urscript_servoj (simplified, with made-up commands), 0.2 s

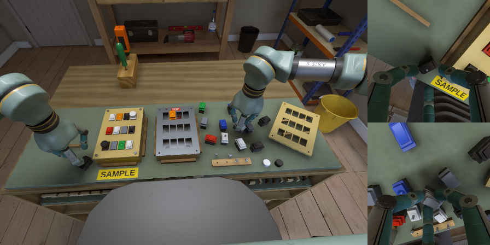R joints 90 46 -101 109 -123 95 -1, 470 -229 76, 0 0 -100, -81 -58 0, 20, tips 0 -17 145, 17 9 146, -15 8 146. L joints 91 65 -101 129 -126 99 6, 374 302 94, 0 0 -100, 89 -46 0, 38, tips 0 27 147, 23 -13 146, -23 -14 147. Torso joints 324. Base. Head -4 52. Camera 101 -5 577, 61 -4 -79, -7 -100 0
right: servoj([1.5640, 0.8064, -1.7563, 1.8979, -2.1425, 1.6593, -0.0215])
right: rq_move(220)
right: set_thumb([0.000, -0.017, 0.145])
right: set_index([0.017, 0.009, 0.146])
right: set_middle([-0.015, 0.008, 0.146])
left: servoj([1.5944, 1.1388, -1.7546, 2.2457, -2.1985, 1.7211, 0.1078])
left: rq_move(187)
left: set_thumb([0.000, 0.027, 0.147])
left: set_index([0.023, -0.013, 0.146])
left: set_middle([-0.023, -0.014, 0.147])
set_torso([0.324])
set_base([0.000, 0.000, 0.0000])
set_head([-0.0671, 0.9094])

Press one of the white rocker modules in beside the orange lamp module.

right: servoj([1.6415, 0.7632, -1.7208, 1.9109, -2.1002, 1.7493, 0.0365])
right: rq_move(246)
right: set_thumb([0.000, -0.011, 0.142])
right: set_index([0.007, 0.005, 0.142])
right: set_middle([-0.005, 0.003, 0.141])
left: rq_move(186)
left: set_index([0.024, -0.014, 0.146])
left: set_middle([-0.023, -0.014, 0.146])
set_base([0.000, 0.000, -0.0002])
